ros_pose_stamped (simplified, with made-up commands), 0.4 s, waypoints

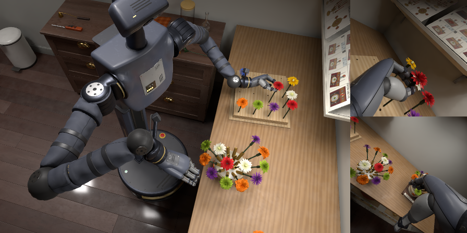R 442 -220 1240, 0 -1 -100, 87 49 0, 96, tips 15 -12 123, 21 106 124, 4 106 125, -13 107 122, -28 104 102. L 471 533 984, 99 5 -14, 5 -100 -2, 5, tips 15 -33 124, 24 -54 125, 7 -53 125, -10 -41 57, -22 -41 52. Base. Camera 650 -461 2076, -36 40 -84, 75 66 -1
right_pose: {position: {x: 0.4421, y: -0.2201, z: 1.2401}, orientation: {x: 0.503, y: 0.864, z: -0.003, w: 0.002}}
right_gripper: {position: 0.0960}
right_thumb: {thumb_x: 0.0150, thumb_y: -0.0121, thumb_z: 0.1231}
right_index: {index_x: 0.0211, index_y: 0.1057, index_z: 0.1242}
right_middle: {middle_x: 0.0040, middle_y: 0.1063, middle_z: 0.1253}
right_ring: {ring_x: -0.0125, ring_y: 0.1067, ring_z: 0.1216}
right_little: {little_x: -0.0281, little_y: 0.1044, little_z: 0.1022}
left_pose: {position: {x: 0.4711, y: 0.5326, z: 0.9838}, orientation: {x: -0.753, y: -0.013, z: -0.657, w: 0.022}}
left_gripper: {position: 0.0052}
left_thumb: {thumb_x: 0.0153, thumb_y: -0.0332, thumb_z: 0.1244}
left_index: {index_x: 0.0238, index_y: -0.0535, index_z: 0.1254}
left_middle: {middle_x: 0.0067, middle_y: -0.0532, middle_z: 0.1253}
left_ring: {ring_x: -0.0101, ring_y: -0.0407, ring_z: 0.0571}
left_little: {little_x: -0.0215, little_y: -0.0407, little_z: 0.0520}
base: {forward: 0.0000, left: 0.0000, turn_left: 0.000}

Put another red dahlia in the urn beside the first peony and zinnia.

right_pose: {position: {x: 0.4419, y: -0.2203, z: 1.2402}, orientation: {x: 0.503, y: 0.864, z: -0.003, w: 0.002}}
right_thumb: {thumb_x: 0.0149, thumb_y: -0.0120, thumb_z: 0.1231}
left_pose: {position: {x: 0.4583, y: 0.4729, z: 1.0740}, orientation: {x: -0.744, y: 0.014, z: -0.666, w: 0.051}}
left_gripper: {position: 0.0000}
left_thumb: {thumb_x: 0.0160, thumb_y: -0.0447, thumb_z: 0.1211}
left_index: {index_x: 0.0225, index_y: -0.0481, index_z: 0.1234}
left_middle: {middle_x: 0.0060, middle_y: -0.0474, middle_z: 0.1226}
left_ring: {ring_x: -0.0099, ring_y: -0.0431, ring_z: 0.0558}
left_little: {little_x: -0.0214, little_y: -0.0413, little_z: 0.0513}
base: {forward: 0.0000, left: 0.0001, turn_left: 0.000}
